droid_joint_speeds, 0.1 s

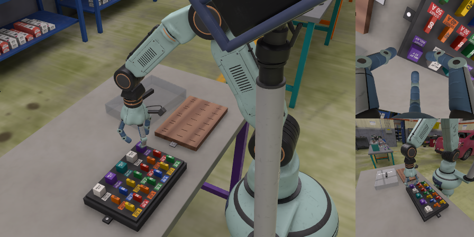R joints -5 19 113 0 43 -83, 419 41 91, -4 0 -100, 2 100 0, 57, tips 0 -46 146, 27 17 146, -27 16 146. Torso joints 289. Base. Camera -170 766 904, 40 -68 -62, -86 -51 0

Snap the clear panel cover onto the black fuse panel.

[0.27, 0.11, -0.26, 0.01, 0.15, 0.38, 0.59, 0.000, 0.030, -0.002, 0.000, 0.000, 0.000, -0.010, 0.006, 0.008, 0.000, 0.000, 0.000, 0.00]
